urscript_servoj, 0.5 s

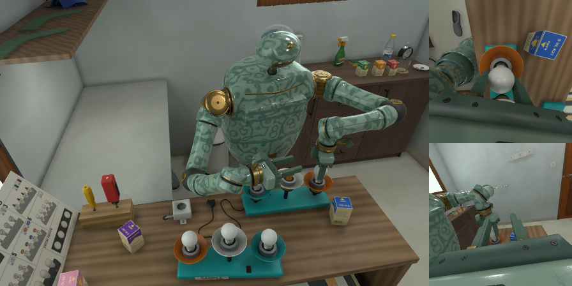R joints 45 30 -12 107 -88 85 110, 477 -106 323, -1 100 0, 100 1 0, 42. L joints 99 29 -88 120 -126 113 119, 391 81 153, -1 0 -100, 90 -43 -1, 48. Torso joints 277. Base. Camera 1064 -539 949, -76 22 -61, 31 95 -3
servoj([0.7868, 0.5277, -0.2084, 1.8670, -1.5286, 1.4883, 1.9111]) # right
rq_move(159) # right
servoj([1.7252, 0.5078, -1.5288, 2.0947, -2.2030, 1.9695, 2.0711]) # left
rq_move(143) # left
set_torso([0.277])
set_base([0.000, 0.000, 0.0000])

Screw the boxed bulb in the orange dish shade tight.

servoj([0.7877, 0.5279, -0.2083, 1.8624, -1.5273, 1.4903, 1.9077]) # right
servoj([1.8459, 0.5099, -1.6570, 2.0914, -2.0751, 1.7991, 1.0577]) # left
rq_move(154) # left
set_base([0.000, 0.000, 0.0003])
